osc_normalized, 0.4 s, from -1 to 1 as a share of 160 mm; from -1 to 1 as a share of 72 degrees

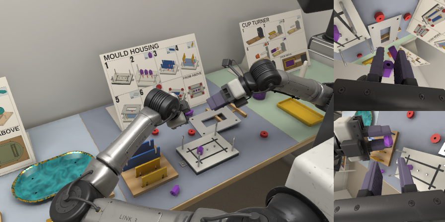R 481 -34 194, 41 71 -57, 42 -71 -57, 30. L 539 50 142, 37 -62 -69, 82 -13 55, 21. Base. Camera -74 454 693, 70 -40 -59, -50 -86 -1

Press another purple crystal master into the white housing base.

[0.000, 0.000, 0.000, 0.000, 0.000, 0.000, 0.37, -0.137, -0.160, 0.110, -0.102, -0.018, 0.038, 1.00, 0.000, 0.000, 0.000]
